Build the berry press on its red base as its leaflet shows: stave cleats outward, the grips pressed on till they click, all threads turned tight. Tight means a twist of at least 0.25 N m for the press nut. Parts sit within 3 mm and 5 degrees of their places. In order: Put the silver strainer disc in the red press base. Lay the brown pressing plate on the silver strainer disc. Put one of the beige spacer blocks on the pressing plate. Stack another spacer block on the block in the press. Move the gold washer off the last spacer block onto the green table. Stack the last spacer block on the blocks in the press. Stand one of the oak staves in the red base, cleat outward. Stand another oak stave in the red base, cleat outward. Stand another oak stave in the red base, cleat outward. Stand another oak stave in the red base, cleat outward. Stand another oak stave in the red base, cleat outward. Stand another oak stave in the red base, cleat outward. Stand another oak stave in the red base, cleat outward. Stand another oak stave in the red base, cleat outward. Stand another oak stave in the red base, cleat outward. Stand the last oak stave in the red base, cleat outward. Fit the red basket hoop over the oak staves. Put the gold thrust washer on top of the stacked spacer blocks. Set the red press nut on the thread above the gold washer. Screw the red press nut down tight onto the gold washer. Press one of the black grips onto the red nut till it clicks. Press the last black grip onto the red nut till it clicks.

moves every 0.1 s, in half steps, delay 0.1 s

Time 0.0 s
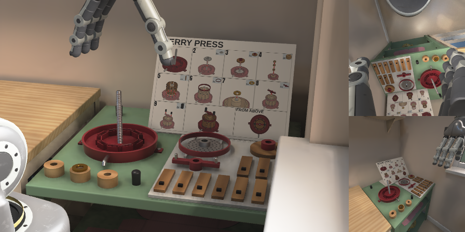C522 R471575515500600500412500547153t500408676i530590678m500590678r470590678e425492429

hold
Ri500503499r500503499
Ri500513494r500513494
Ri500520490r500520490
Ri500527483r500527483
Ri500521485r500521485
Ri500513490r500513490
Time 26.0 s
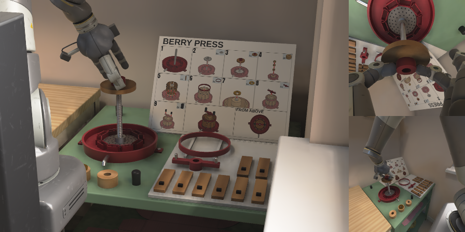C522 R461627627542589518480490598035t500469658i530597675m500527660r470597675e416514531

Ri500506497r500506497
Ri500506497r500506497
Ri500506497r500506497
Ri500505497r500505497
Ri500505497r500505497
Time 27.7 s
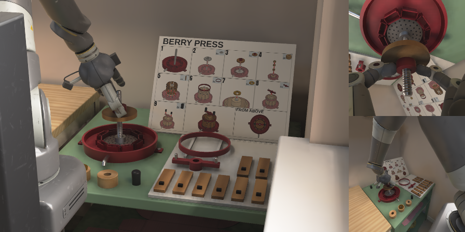C522 R462651627543589515481493598035t500469658i530626655m500527660r470626655e412524547

R500558500
R498536499
R498516499
hold
hold
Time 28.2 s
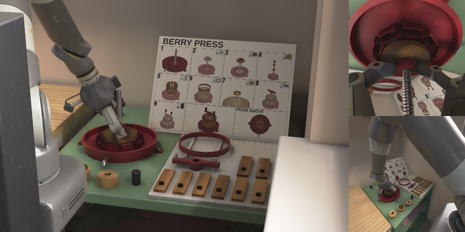C522 R461663626543589515481492598035t500469658i530626656m500527660r470626656e410528553

hold
Rt500503499m500495499
R500498500t500501500m500498500
Rt500499500m500501500
R501494498t500498500m500502500
R501472498t500497500m500503500
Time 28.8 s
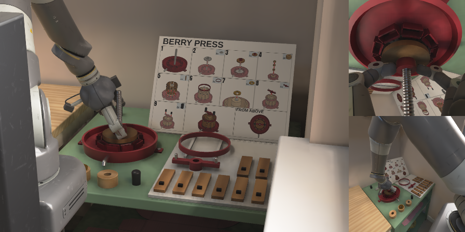C522 R461662626543589516480492598038t500468658i530626656m500529661r470626656e411528552

R500446500t500496499m500504499
R500418500t500493506m500511509
R502400501t500491509i500499501m500510509r500499501
R501390498499502502500
R500392493499508502500
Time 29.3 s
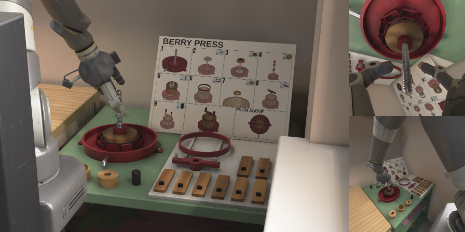C522 R461639626542589516480492598059t500458665i530626656m500540669r470625656e414518539

R499414471497534510500t500497502
R498442445495562516500
R498478426497576521500t500501499
R494504413498578522500
R495522408501578522500
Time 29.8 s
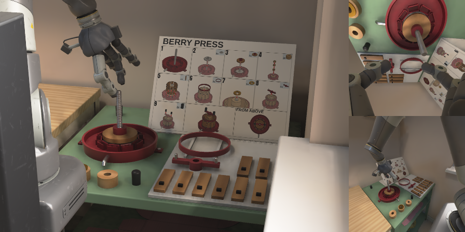C522 R460627610531595495534494594061t500457668i530625657m500541669r470625657e417513530

R495532408504576521500
R496544406505564519500
R493550407505548515500
R492558409503526507500
R491568413
